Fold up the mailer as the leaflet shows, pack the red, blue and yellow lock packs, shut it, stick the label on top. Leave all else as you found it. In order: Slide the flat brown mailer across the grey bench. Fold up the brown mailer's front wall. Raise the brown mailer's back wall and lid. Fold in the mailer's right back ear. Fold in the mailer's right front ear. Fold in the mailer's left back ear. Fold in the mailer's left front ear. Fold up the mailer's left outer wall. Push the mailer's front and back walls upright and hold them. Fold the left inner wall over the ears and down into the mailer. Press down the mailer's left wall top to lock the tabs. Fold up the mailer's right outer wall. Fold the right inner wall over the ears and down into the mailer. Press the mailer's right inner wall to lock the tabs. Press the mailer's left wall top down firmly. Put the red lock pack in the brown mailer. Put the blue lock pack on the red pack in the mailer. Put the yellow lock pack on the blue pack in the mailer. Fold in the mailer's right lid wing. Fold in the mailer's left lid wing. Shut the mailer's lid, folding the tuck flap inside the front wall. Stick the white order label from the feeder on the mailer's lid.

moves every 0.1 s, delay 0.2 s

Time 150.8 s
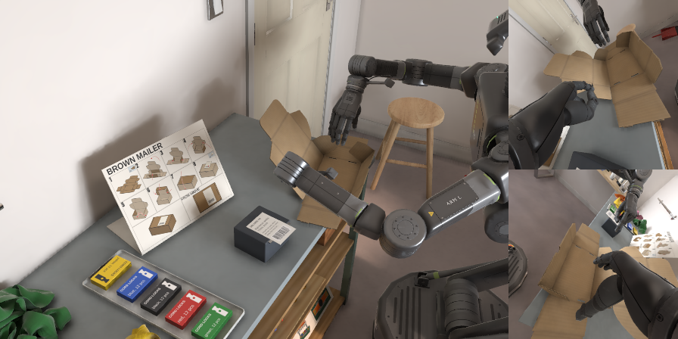C537 R577732616500600500451500413096t515488623i522605624m504606625r488607622l473603603e646708682 L530736545502598518491518402000t533422595i529390622m505460564r491462559l478462555e586711472

hold
Le500507507
hold
hold
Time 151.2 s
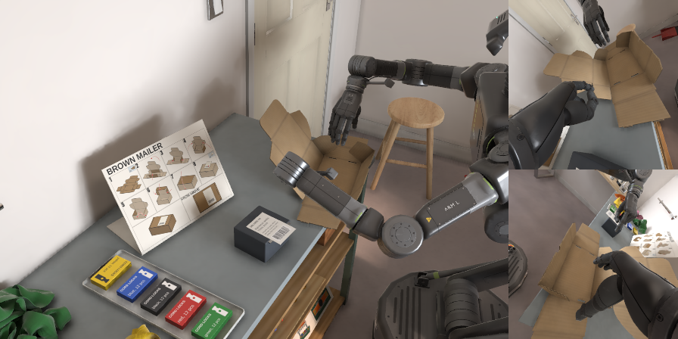C537 R577732616500600500451500413096t515488623i522605624m504606625r488607622l473603603e646709682 L530736545502598518491518402000t533422595i529390622m505460564r491462559l478462555e587716476

hold
R491508484500497500500t500503501i499493501m500497500r500497500l500497502 L499503500500501500500
R483517471500493500500t500508501i499487501m500491500r500491500l500492504 L497508499501501500500
R484520473t500511501i500486501m500488500r500489500l500490505 L495511499502501500500
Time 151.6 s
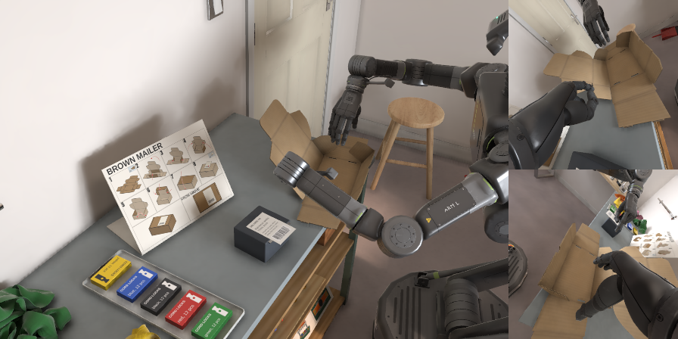C537 R576733615500600500451500413096t515488623i521603625m504606625r488606622l473602603e645709681 L530736545502598517490518402000t533422595i529390622m505460564r491462559l478462555e587716477

R493516488t500512500i500488500m500488500r500489500l500491504 L495511498502501500500
R500512499t500511500i500490500m500488500r500489500l500490502 L496509500502501500500
R503511501t500511500i500496500m500489500r500489500l500495501 L497509501
R502511501t500506500i500497500m500495500r500496500l500496500 L496510501502501500500
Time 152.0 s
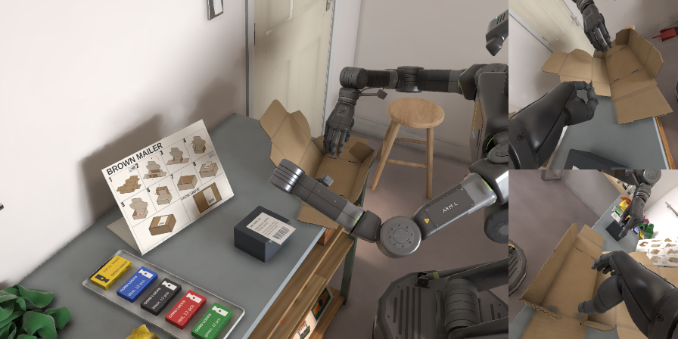C537 R572740608500600500456501410070t515503624i521586625m504590625r488591622l473589609e639713676 L528741545502598520489520403000t533422595i529390622m505460564r491462559l478462555e587718478

R501515501t500501500i501500500m499500500r500496500 L496511500
R501522501t500506500i500495500m500499500 L495511499502501500500
R501529502t500502500i500499500m500498500r500498500 L495511499
R502533502t500506500i500497500 L496511500502501500500
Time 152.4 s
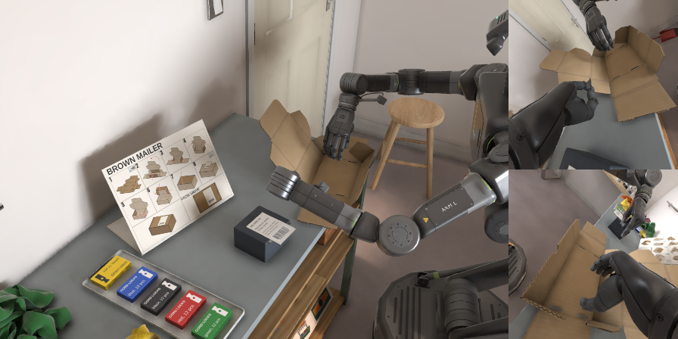C537 R572747609500600500456500410060t515509624i521583626m504586625r488584622l473585609e641716676 L526746545503598522488522403000t533422595i529390622m505460564r491462559l478462555e586719480

R501533502t500499500i500501500 L497510500
R501528501i500501500 L498506499501501500500
R501519500
R501509499
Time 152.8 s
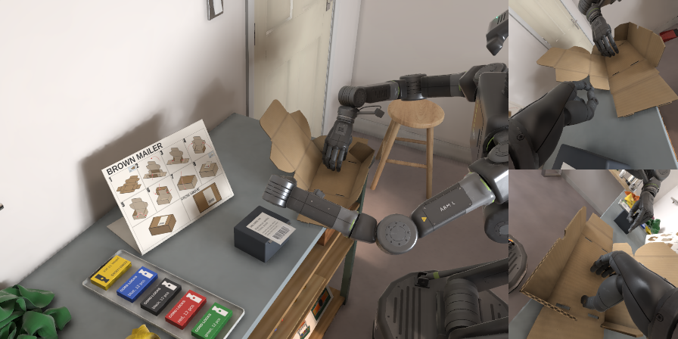C537 R572760609500600500456500410056t515511624i521581625m504583625r488584622l473585609e644721675 L524750545504597524487524404000t533422595i529390622m505460564r491462559l478462555e586720482

R502508500i500502500
hold
Ri500503500
L500499501
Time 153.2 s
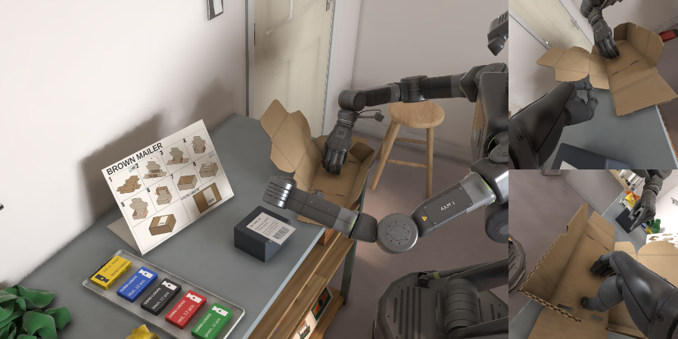C537 R572760609499600500456500410056t515510624i521581625m504583625r488584622l473585609e644721674 L524750545503597524486524404000t533422595i529390622m505460564r491462559l478462555e586719483

Ri500504500
hold
Rm500501501 L500498501
Rt499500500i499505501 L500497501
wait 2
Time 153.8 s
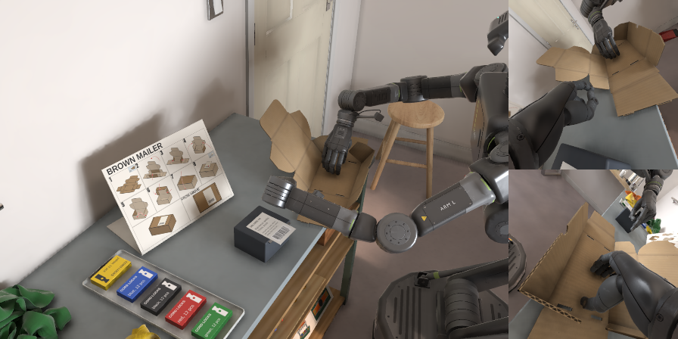C537 R572760609499600500456500410056t515510624i521581625m504583625r488584622l473585609e644721674 L524749545503597524487524404000t533422595i529390622m505460564r491462559l478462555e586719483

Ri500506500
hold
L498510506502500500500
Ri500505500 L494528517505500499500
Ri500504500 L499535528505499499500
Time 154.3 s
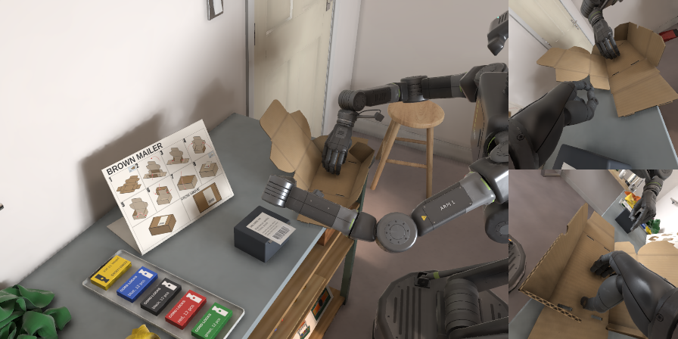C537 R572760609499600500456499410058t515510624i521584625m504582625r488584622l473585609e644721674 L524750546503597525486525404000t533422594i529390622m505460564r491462559l478462555e586719484

Rt500501501m500502501 L509525533503498500500
L519506526498496501500
Rt499501501i500502500 L524491511495494501500
Ri500502500m500502501 L527483501492493501500i501497499e512504469
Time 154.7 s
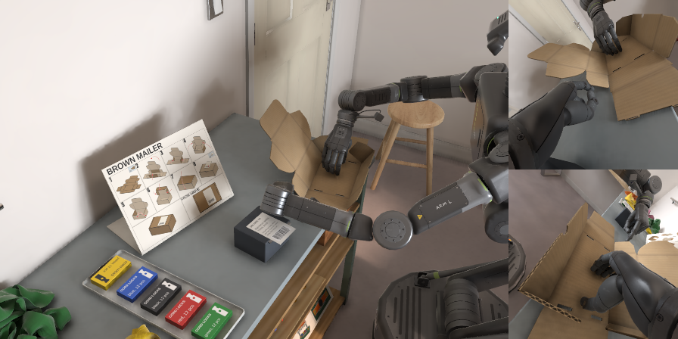C537 R572760609499600500456500410059t516510625i521586625m504582625r488584622l473585609e644721674 L526760556504596528489528405000t533422595i528393622m505460564r491462559l478462555e588725489

Rt499507499i500498500m500499500 L528480499491491501500i501497499
Rt500512499i500494500m500498500 L529481503491490500500
Rt500519498i500490500m500496500 L529483508491489499500i501497499
Rt500517498i500491500m500497500 L528487512493489499500i501498499
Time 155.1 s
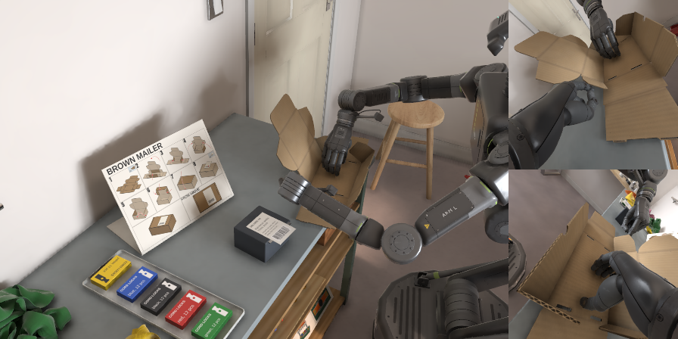C537 R572760609499600500456500410059t515510625i521586625m504582625r488584622l473585609e644721674 L536754557500598517500517402000t533422595i528391622m505460564r491462559l478462555e592726478

Rt500512499i500493500m500498500 L526490517495489500500i501498499
Rt500502500m500501500 L524496520497488500500
Rt500496501i500496500m500503500 L521500524498488499500
Rt500494501i500497500 L517506527499488499500
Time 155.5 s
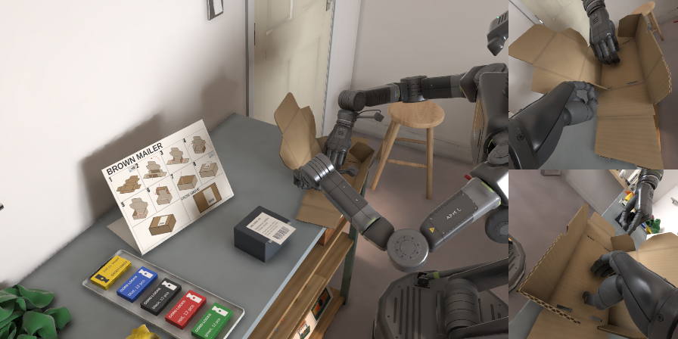C537 R572760609499600499456499410044t515522623i521583625m504579625r488584622l473585609e644721674 L545750561498600510513510401000t533422595i529390621m505460564r491462559l478462555e593727475

Rt500493501i500498500 L512510528500487500500i501499499
Rt500493501m500501500 L506514528500487500500
Rt500492501i500499500 L500516527500487500500
Rm500501500 L498509515500493500500
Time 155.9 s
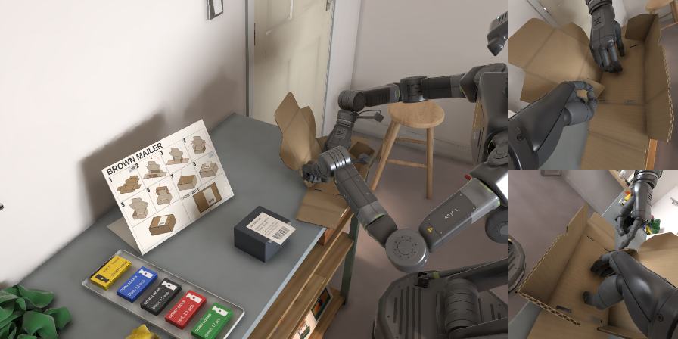C537 R572760608499600500456499410046t515521624i521582625m504581625r488584622l473585609e644721674 L551754572497600508533509406000t533422595i529390621m505460564r491462559l478462555e594731480

Rt500491501 L501496495500503500500
L501484478500511501500
L497482470500514501500
L490486469500515500500i499501500
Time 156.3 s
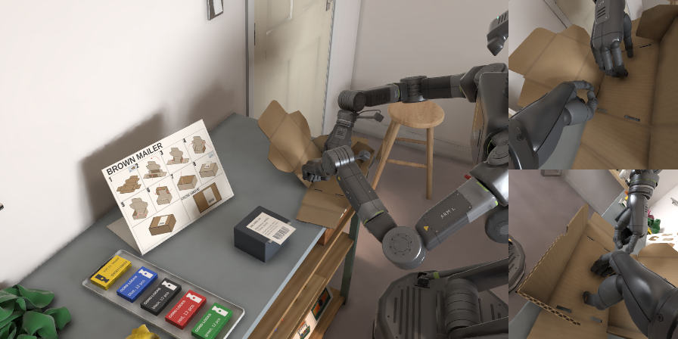C537 R572760608499600500456499410046t515521624i521583625m504582625r488584622l473585609e644721674 L551755574497600508535509407000t533422595i530389620m505460564r491462559l478462555e594731480

L483491470500515499500i499501501
Ri501500500 L488494470499512499500
Rt500491501 L501496469498506499500
L518497467496499499500
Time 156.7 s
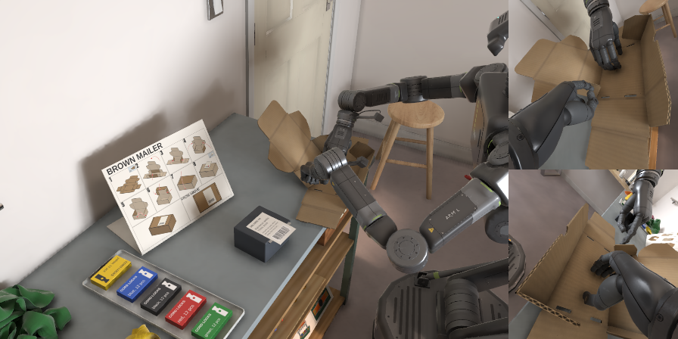C537 R572760608499600500456499410046t515521624i521582625m504582625r488584622l473585609e644721674 L546750561499600509514509401000t533422595i529390621m505460564r491462559l478462555e593726474

L532498465494494499500
L541499463494493499500
L545500463495494499500
L546501465497495499500
